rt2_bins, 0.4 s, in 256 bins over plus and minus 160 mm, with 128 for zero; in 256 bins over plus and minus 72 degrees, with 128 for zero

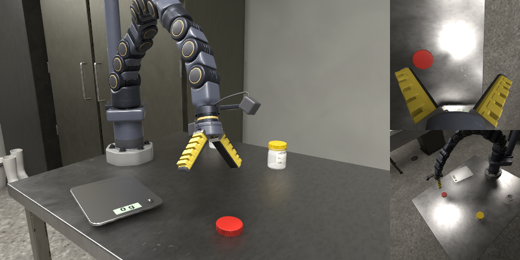R 214 -521 147, 2 -39 -92, -80 -56 22, 88. Camera 137 -1011 346, 9 97 -24, 99 -10 -2

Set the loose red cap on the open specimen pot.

0 139 141 95 120 113 144 0
